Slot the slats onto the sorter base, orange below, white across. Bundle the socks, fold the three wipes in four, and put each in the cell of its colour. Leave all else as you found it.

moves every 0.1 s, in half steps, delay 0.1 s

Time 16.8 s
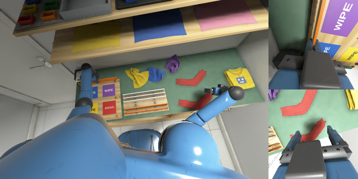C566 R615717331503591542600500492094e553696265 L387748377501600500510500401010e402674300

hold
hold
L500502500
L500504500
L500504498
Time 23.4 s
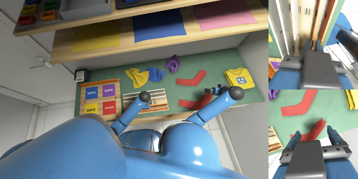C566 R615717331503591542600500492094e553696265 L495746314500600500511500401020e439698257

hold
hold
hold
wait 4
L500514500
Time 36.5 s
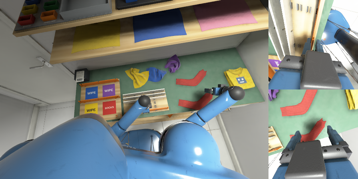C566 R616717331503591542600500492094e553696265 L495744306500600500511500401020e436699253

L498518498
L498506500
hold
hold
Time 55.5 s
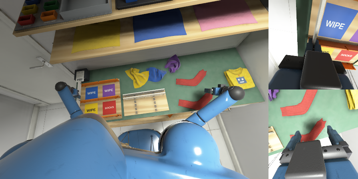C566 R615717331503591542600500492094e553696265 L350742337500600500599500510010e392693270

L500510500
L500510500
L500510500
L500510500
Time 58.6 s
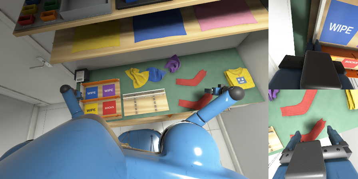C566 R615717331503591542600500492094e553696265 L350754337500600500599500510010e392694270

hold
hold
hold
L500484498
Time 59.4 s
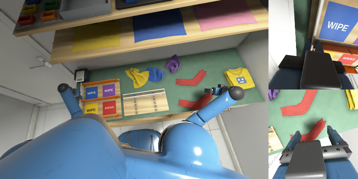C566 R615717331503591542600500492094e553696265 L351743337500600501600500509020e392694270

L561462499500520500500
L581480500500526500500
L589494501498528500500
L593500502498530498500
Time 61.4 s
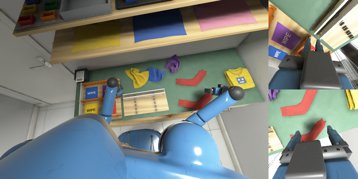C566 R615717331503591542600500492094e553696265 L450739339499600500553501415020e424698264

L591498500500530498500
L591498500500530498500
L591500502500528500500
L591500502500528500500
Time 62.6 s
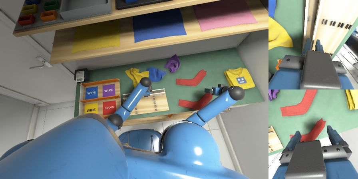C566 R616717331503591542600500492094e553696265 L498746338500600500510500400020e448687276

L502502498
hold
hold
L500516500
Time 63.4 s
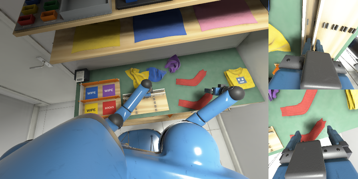C566 R615717331503591542600500492094e553696265 L498754338500600500510500401020e449686276

hold
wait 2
L498500500500500500480
hold
hold
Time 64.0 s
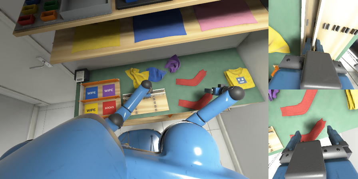C566 R615717331503591542600500492094e553696265 L498754338500600500510500401018e448686276

hold
hold
hold
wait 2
L500488498
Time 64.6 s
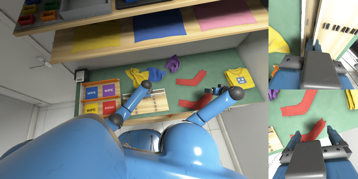C566 R615717331503591542600500492094e553696265 L498754338500600500510500401010e448686276

L500474498
L500458500
L500446500
L494436499
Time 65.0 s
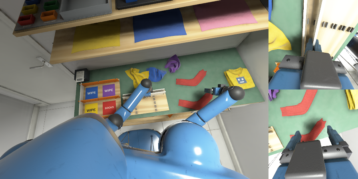C566 R615717331503591542600500492094e553696265 L498746338501600500510500401010e448687275

L486436500500496500500
L467456501500486500500
L449480502498474502500
L437494503498470502500
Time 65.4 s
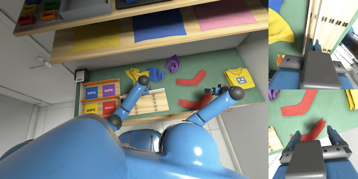C566 R616717331503591542600500492094e553696265 L490736338500600500524500403010e444689274

L433498504500470500500
L431500502500470500500
L431500502500468500500
L433500504500468502500
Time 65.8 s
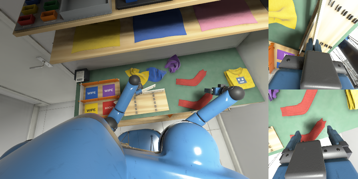C566 R615717331503591542600500492094e553696265 L476736339501600500543500410010e436693271

L433500504500470502500
L431500504500470500500
L431500502500470500500
L431500502500470502500
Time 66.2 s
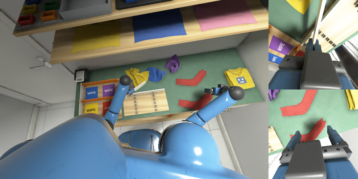C566 R615717331503591542600500492094e553696265 L461736340501600500563500423010e430696268

L433500504500468502500
L433500502500468500500
L433498502500470500500
L431498502500470500500
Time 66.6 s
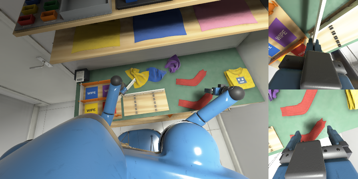C566 R615717331503591542600500492094e553696265 L446736340501600500580500440010e424698266

L431500504500470500500
L433500504500470502500
L431500502500470502500
L431500502500468500500
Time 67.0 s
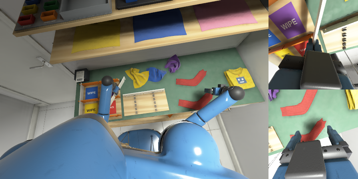C566 R615717331503591542600500492094e553696265 L431736341500600500592500460010e419699264

L433500502500468500500
L433498504500470500500
L431498504500470502500
L431498504500470502500
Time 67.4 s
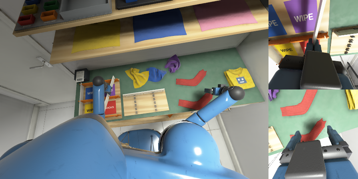C566 R615717331503591542600500492094e553696265 L415736342500600501599500484010e415699264

L433500502500470500500
L433500502500470500500
L433502502500472500500
L439510499500480500500
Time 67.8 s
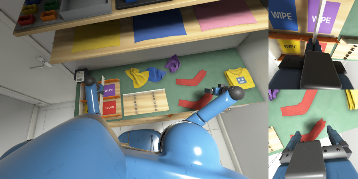C566 R615717331503591542600500492094e553696265 L399737342501600501600499508010e410698265

L448516496
L462514496500498502500
L474510498
L486506498
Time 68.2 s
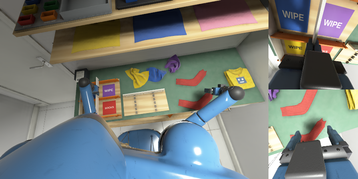C566 R615717331503591542600500492094e553696265 L391740342500600500599500510010e408698265

hold
hold
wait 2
L500500500
L500502500
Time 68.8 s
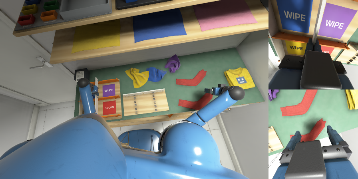C566 R615717331503591542600500492094e553696265 L391740341500600500599500510010e408698265

L502504500
L502506500
L500510500
L500510500
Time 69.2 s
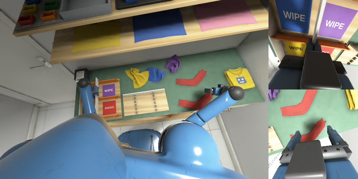C566 R615717331503591542600500492094e553696265 L391742342500600500599500510010e408698265

L500510500
L500510500
L500510500
L500510500
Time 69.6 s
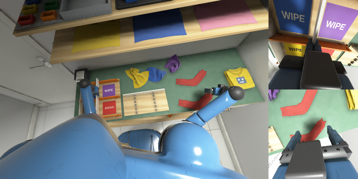C566 R615717331503591542600500492094e553696265 L391744342500600500599500510010e408698264

L500510500
L500510500
L500510500
L500510500
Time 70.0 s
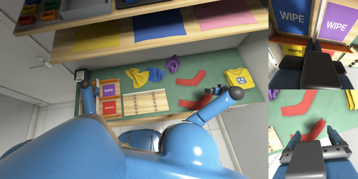C566 R615717331503591542600500492094e553696265 L391747342500600500599500510010e408699264

L500510500
L500510498
L500510498
L500510500
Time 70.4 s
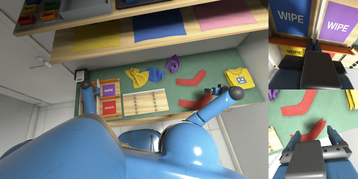C566 R615717331503591542600500492094e553696265 L391749342500600500599500510010e408699264

L500510500
L500510500
L500510500
L500510500
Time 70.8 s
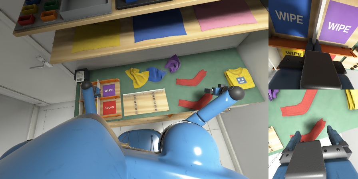C566 R615717331503591542600500492094e553696265 L391752342500600500599500510010e408699264

L500510500
L500510500
L500508500
L500508500
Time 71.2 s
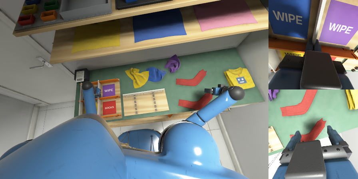C566 R615717331503591542600500492094e553696265 L391754342500600500599500510010e408699263

L500506500
L500508500
hold
hold
L500500502
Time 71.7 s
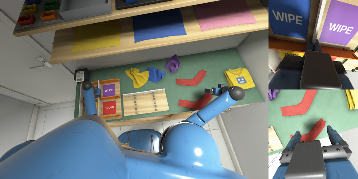C566 R616717331503590542600500492094e553696265 L391754342500600500599500510010e408699264

hold
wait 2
L500500500
hold
hold
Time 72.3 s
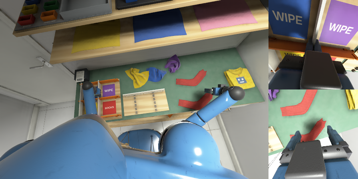C566 R615717331503591542600500492094e553696265 L391754342500600500599500510010e408699264

hold
L500500500500500500510
hold
hold
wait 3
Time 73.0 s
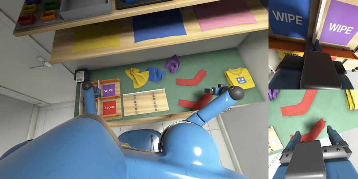C566 R615717331503591542600500492094e553696265 L391754342500600500599500510020e408699264

hold
hold
L500490500
L500476500
L500458500
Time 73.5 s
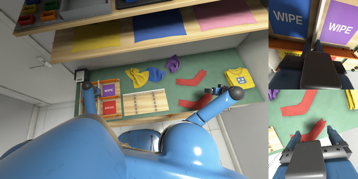C566 R615717331503591542600500492094e553696265 L391751342500600500599500510020e408699264

L504442499500502500500
L522444499500510500500
L542458502498520500500
L560478503498528500500
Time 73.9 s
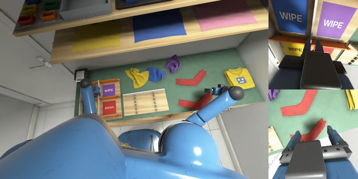C566 R615717331503591542600500492094e553696265 L398740342500600500600500500020e409698265

L572494505500532500500
L576500503500534500500
L576500503500534500500
L576500503500534498500
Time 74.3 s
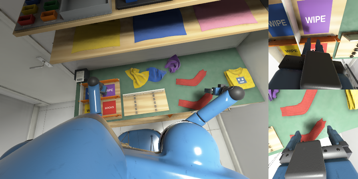C566 R615717331503591542600500492094e553696265 L412740343500600500597500477020e414699265

L574500503500534498500
L574500503500534500500
L576500505500536500500
L576498505500536498500
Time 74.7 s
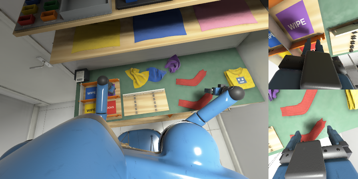C566 R615717331503591542600500492094e553696265 L429740344500600500588500452020e419698266

L574498505500534498500
L574498503500534500500
L576500503500534500500
L576500505500534500500
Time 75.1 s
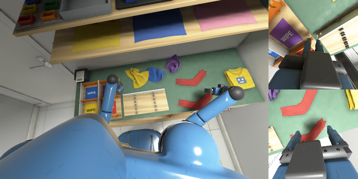C566 R615717331503591542600500492094e553696265 L446740345500600500572500430020e425696269

L574498503500534498500
L574498503500534498500
L574500503500534500500
L576498505500534500500
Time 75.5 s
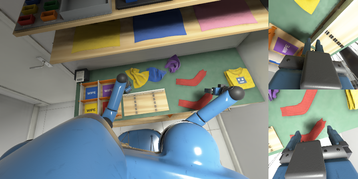C566 R615717331503591542600500492094e553696265 L465740346500600500548500412020e432693273

L576498503500534498500
L574498503500534498500
L574498505500534500500
L574502503500534500500
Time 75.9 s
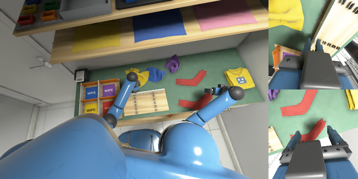C566 R615717331503591542600500492094e553696265 L482740347500600500523500403020e440688278

L572506503500532498500
L563518499502522498500
L554528494
L540530492500502500500
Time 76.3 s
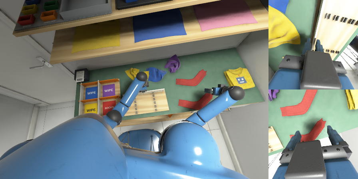C566 R616717331503591542600500492094e553696265 L495745346500600500510500401020e448683281

L527522496
L512512498
hold
hold
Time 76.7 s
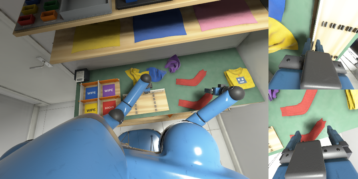C566 R616717331503591542600500492094e553696265 L498747346500600500510500401020e450682282

hold
hold
L500512500
L500528500
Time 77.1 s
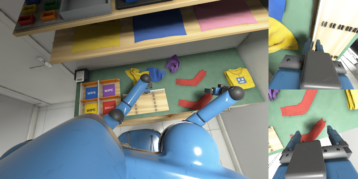C566 R615717331503591542600500492094e553696265 L498748346500600500510500401020e450682282

L500532500
L500528500
L500518500
hold
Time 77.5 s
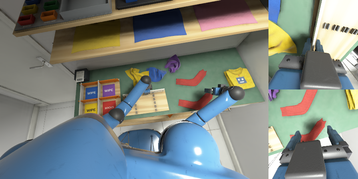C566 R615717331503591542600500492094e553696265 L498754346500600500510500401020e451681283

hold
hold
L500500498500500500480
hold
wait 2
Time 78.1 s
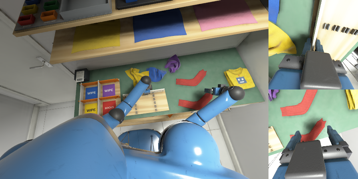C566 R615717331503591542600500492094e553696265 L498754346500600500510500401016e451681283

hold
hold
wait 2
L498488500
L498474500
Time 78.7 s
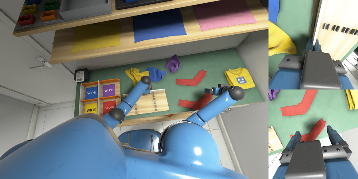C566 R615717331503591542600500492094e553696265 L498753346500600500510500401010e451681282

L500460500
L500448500
L494438499500498500500
L486440500500494500500
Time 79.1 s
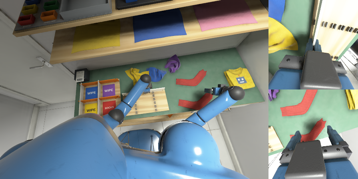C566 R615717331503591542600500492094e553696265 L497744346500600500510500401010e449682281

L478460501500484500500
L472482500498474500500
L466494499498470500500
L462498500500470500500
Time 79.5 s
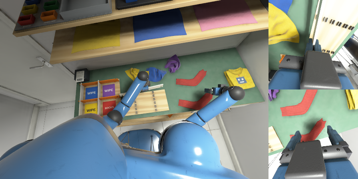C566 R615717331503591542600500492094e553696265 L491737346501600500528500404010e446685280

L462500500500470502500
L462500500500470502500
L460500500500470500500
L460500500500470500500
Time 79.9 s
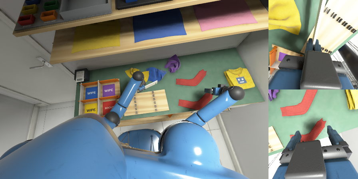C566 R615717331503591542600500492094e553696265 L483737346500600500547500412010e441688278

L462500500500470500500
L461498502500470500500
L460500500500470500500
L460500500500470500500
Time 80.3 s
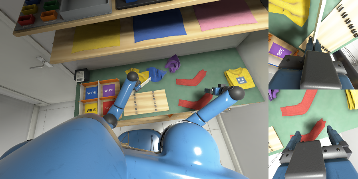C566 R615717331503591542600500492094e553696265 L475737346501600500566500425010e437691276

L462498500500468502500
L462500500498470502500
L462500500500470500500
L460498500500470500500
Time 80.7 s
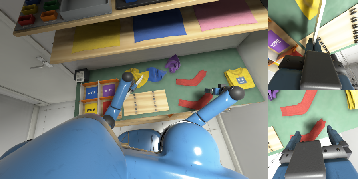C566 R615717331503591542600500492094e553696265 L465737346500600500584500445010e433692274

L460498500500470500500
L460500500500470500500
L462500500500470500500
L462500500500470500500
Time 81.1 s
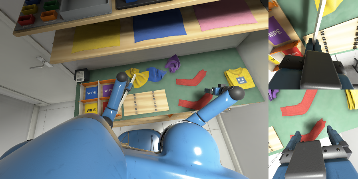C566 R615717331503591542600500492094e553696265 L457737347501600500593500463010e429694273

L460500500500468502500
L462498500500470502500
L462498500500470500500
L460500498500470500500
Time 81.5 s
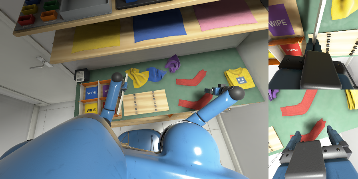C566 R615717331503591542600500492094e553696265 L448737347500600500599500486010e426695271

L460502498500470500500
L462502500500472500500
L458508500500482500500
L456514497500492500500
